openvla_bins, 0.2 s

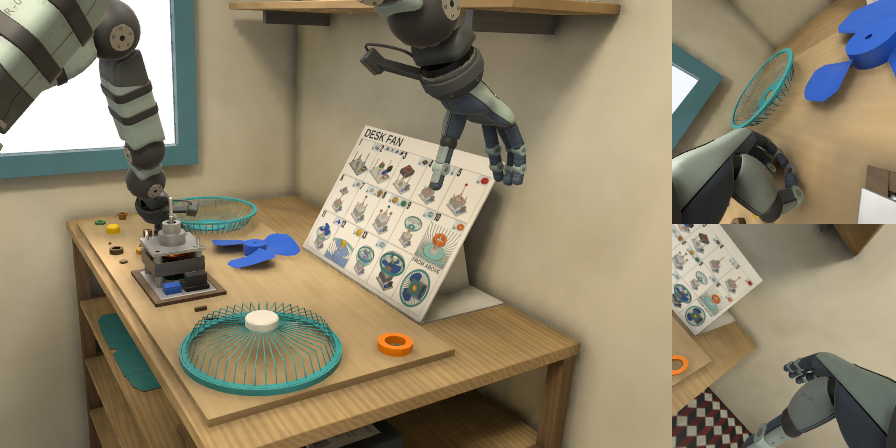R 153 -52 720, -4 95 30, 86 -12 50, 81, tips 13 -10 103, 18 89 104, 3 90 105, -11 90 102. L -342 61 1299, -4 96 29, 2 29 -96, 5, tips 15 -26 90, 15 -50 92, 5 -37 58, -8 -34 52. Base. Camera 469, 4 -95 -30

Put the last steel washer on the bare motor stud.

128 128 128 128 128 128 255 128 128 128 128 128 128 128 128 128 128 128 128 128 116 124 128 128 128 0 128 128 128 128 128 128 128 128 127 128 128 127 128 128 128
